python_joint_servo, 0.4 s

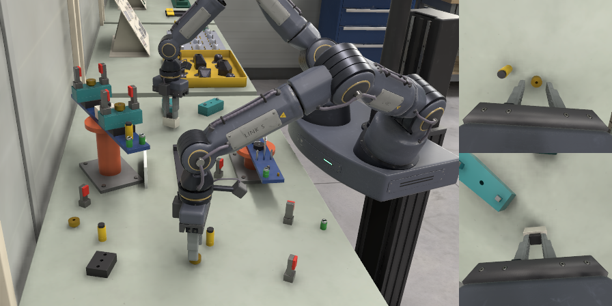R joints 18 39 -17 89 -10 44 -61, 459 -439 902, -1 0 -100, -61 79 0, 23. L joints 8 63 10 58 -33 63 -18, 631 238 889, 0 1 -100, 50 86 1, 44. Torso joints 576. Base. Camera 938 1017 1536, -39 -80 -45, -91 41 4
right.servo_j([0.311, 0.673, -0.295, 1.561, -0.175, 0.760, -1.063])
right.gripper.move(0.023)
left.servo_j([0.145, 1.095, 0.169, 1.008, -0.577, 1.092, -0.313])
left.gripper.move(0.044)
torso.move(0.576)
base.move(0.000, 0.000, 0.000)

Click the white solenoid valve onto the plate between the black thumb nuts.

right.servo_j([0.187, 0.484, -0.288, 1.672, -0.244, 0.869, -1.057])
right.gripper.move(0.001)
